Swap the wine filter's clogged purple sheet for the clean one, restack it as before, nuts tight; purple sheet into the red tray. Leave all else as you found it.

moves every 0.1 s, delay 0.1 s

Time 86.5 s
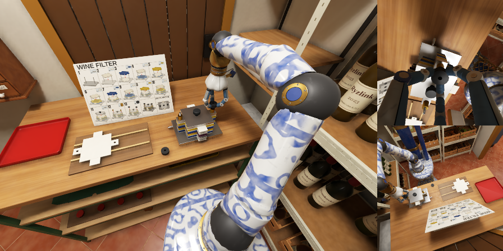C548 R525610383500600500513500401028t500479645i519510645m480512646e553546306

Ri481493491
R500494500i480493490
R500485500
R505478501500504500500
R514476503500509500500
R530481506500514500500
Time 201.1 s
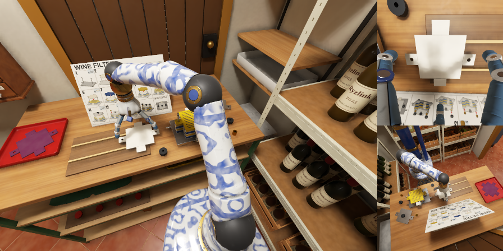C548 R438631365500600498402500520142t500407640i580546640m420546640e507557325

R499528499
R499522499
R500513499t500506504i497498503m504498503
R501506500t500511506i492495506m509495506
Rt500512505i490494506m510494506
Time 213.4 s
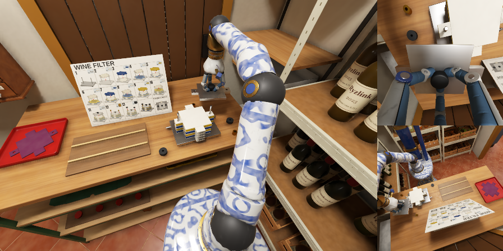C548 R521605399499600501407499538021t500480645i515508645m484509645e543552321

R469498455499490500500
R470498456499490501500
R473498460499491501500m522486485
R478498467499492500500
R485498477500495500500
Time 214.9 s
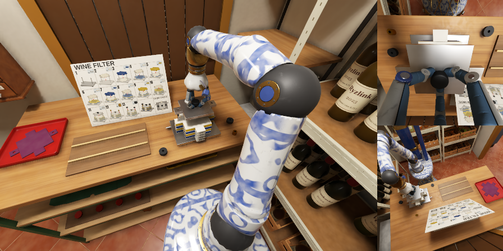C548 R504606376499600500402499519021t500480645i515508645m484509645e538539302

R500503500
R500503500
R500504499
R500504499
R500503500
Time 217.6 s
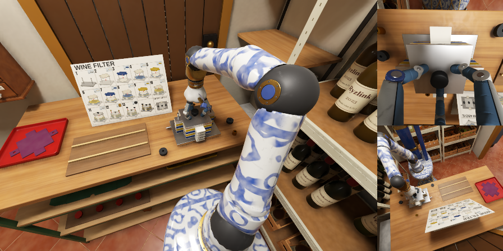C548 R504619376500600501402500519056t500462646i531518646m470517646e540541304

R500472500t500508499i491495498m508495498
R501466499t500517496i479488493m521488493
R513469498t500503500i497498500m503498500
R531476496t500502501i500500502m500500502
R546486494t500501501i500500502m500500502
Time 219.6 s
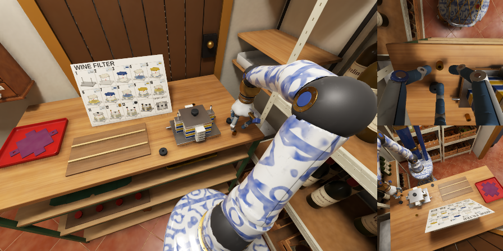C548 R554632369500600500402500519041t500471647i525514647m475514647e553540293

R500508500m501500500
R501516499t500504499i495497499m505497499
R502522499t500502500i498499500m502499500
R501523499t500507500i494496500m506496500
R500519500t500511500i491495500m509495500
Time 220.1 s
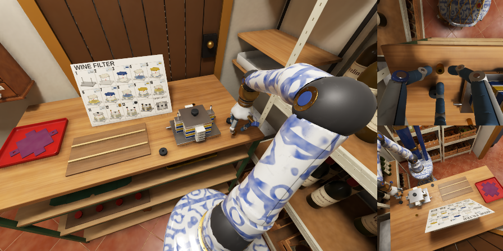C548 R555639369500600500402500519036t500474646i522513646m478513646e555542296

R500513500t500512500i490494500m510494500
R500507500t500504499i494497498m506497498
Rt500508496i489493494m512493494
Rt500512493i484491490m516490490
Rt500512494i486492492m515491491
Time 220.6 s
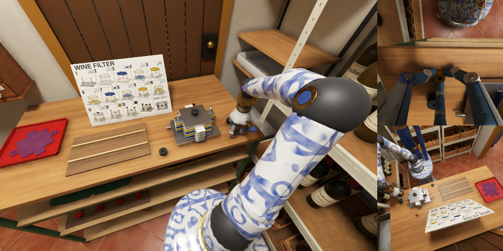C548 R555644369500600500402500519016t500484646i514508645m486508646e556543297

R500497500m514492492
R500488500
R500476500
R499462500e491492487
R499453501e489491486
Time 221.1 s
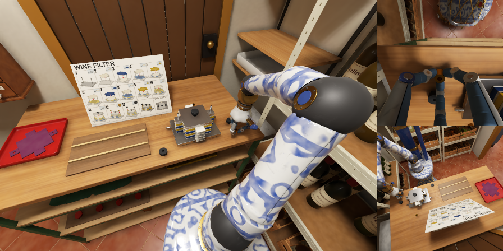C548 R555637369500600500402500519015t500484645i513507645m487508645e553540294

R497448501e487492488
R493448503e487493491
R488448505e488495496
R482451508i487492493m513491492e491498501
R471465513
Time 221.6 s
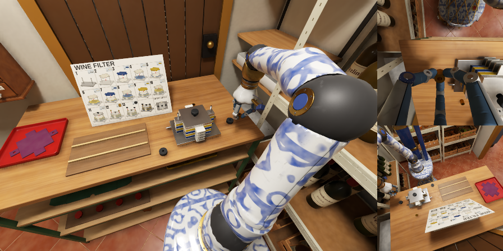C548 R551611370500600500402500519015t500484645i513507645m487508645e547537290

R460478517
R453491520
R452497520500500500500
R459500518
R469500514
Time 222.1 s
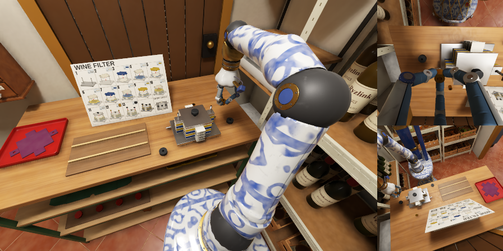C548 R529602379500600500402500519015t500484645i513507645m487507645e545540301

R482500507
hold
hold
hold
R500500500
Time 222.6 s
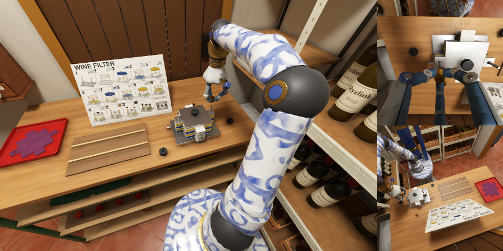C548 R523603382500600500402500519015t500484645i513507645m487507645e544541303

R500502500501500499500
R499504500i488492493m512490493
R499505500
R500506500
R500506500
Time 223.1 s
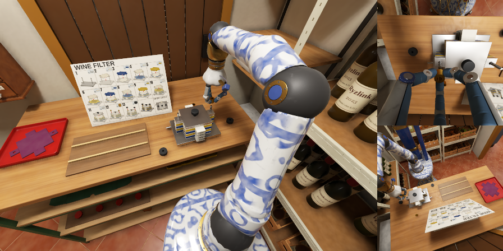C548 R523605382501600501402500519015t500484645i513507645m486507646e544541303

R500505500
R500505500
R501505500
R501505500
R500506500
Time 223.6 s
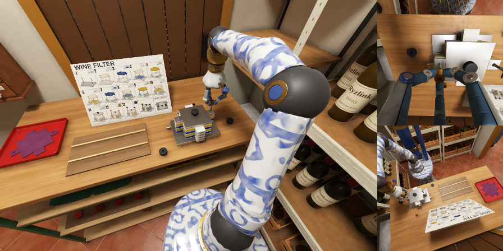C548 R523608382501600501402500519015t500484645i513507645m486507646e544541303

R500506500
R500505500
R500505500
R500505500
R500506500
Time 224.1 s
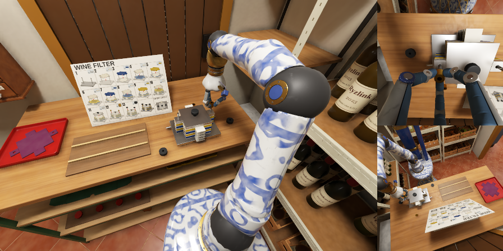C548 R523611382501600501402500519015t500484645i513507645m486507646e544541303

R500506500
R500505500
R500505500
R500505500
R500506500i489491494m513491492
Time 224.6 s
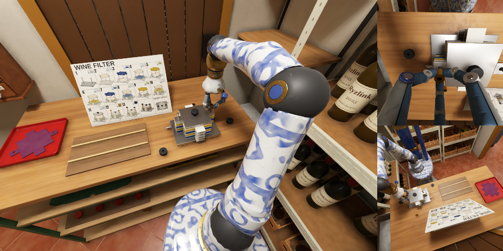C548 R523614382501600501402500519015t500484645i513507645m486507646e544542304

R500506500
R500505500
R500505500
R500505500
R501505500
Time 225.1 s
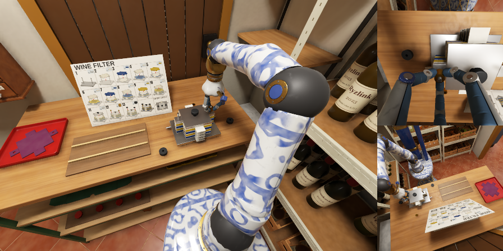C548 R523616382501600501402500519015t500484645i513507646m487507646e545542304

R501505500t500509496i491494495m510493494
R500504500t500503499i497498499m503497499
R500503500t500499500i501500500m499500500
Rt500499500i501501500m499501500e503501501
Rt500498500i502501500m498501500
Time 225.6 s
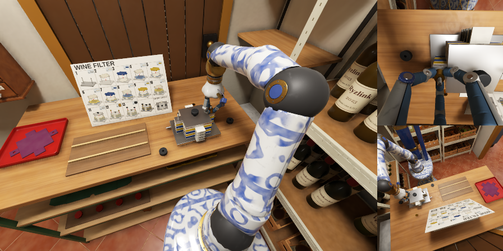C548 R523619382501600501402500519018t500482646i515507646m485508646e545542305

Rt500498500i502501500m498501500
Rt500494500i506503500m494503500
R500498500t500493500i507505500m493504500
R500489500m494504500
R500478500
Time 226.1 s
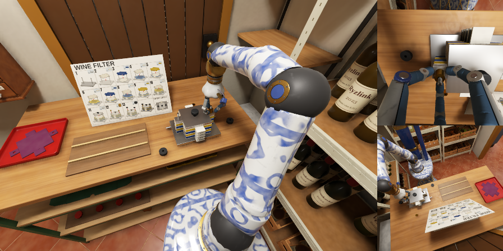C548 R523617382500600501402500519033t500475646i521512646m479512646e546542304

R499469501t500498500
R497466505t500497501i502502501m497502501
R490472520
R483481536i502501500
R478492548t500499500m499501500
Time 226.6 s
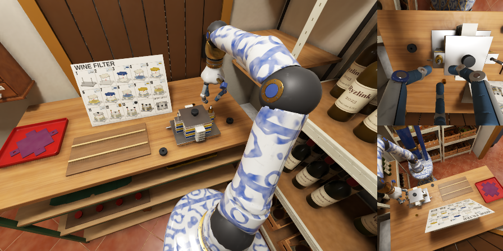C548 R519603390500600501402500519040t500472647i524514647m475514647e543546312

R476498550
R475506550
R476513548
R479527541
R484539531
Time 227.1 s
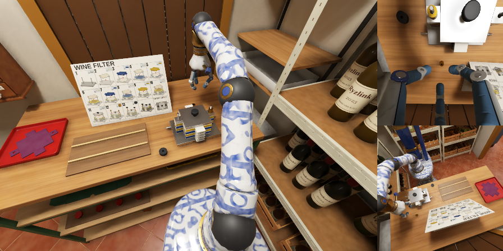C548 R508607413500600500402500519042t500471647i525514646m475514647e527569338

R490548521
R494551513500500500500
R498545506
R499537503e515503501
R500521501
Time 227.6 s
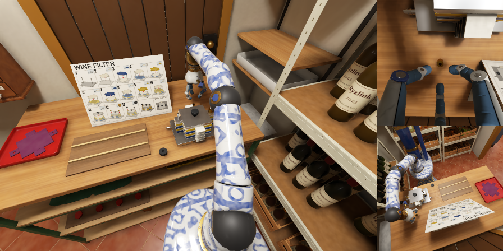C548 R505630420500600499402500520042t500471647i525514646m475515647e528576343

hold
hold
hold
R500508499t500502500i499499500m502499500
R500516499t500503499i497498499m504498499
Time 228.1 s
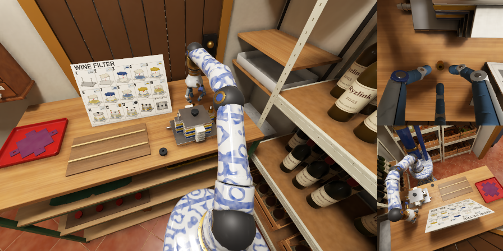C548 R505633420500600500402500520041t500472647i525514646m475514647e529576343

R501522499t500507497i492495497m509495496
R501523499t500504500i497499500m504498500
R501519499t500508501i494497501m506496501
R500513500t500508502i493496502m507496502
Ri494497501m505497501
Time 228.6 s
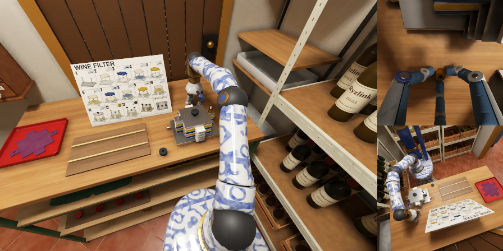C548 R505643419500600500402500520023t500481647i518510646m483510647e532577343

R500502500t500505498i493496497m507496497
Rt500510495i488493493m513493493
Rt500511494i486492492m514492491
R500498500i487493493m513493493
R500487500
